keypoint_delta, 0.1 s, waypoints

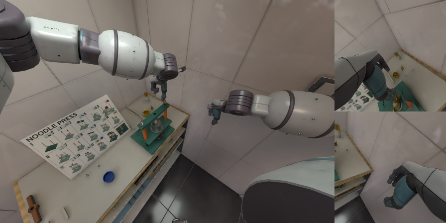R 273 507 442, 0 100 0, 17 0 98, 48, tips 21 23 153, 34 92 154, 10 92 155. L -51 437 572, 1 100 -2, 64 -2 -77, 43, tips 18 -15 151, 21 -103 153, 9 -54 93. Base. Head -15 46. Camera 1540, 0 72 70, 100 0 0

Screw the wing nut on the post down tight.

R500500500500501496502500505t500500500 L499487498496500503502499496t502501501i500500500m500500499 B500500500 E501500
